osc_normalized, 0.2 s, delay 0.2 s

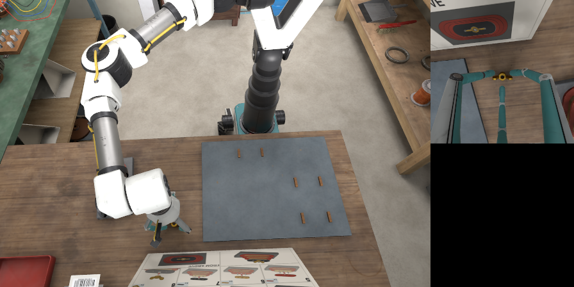R 611 -400 25, 0 -1 -100, -63 -78 1, 42, tips 0 -27 199, 24 14 199, -24 14 199. Base. Camera 800 -266 822, -49 1 -87, 8 100 -3

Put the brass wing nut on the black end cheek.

[0.002, 0.000, -0.008, 0.000, 0.000, 0.000, 0.52, 0.000, 0.000, 0.000, 0.000, 0.000, 0.000, 0.000, 0.000, 0.000, 0.000, 0.000, 0.000]
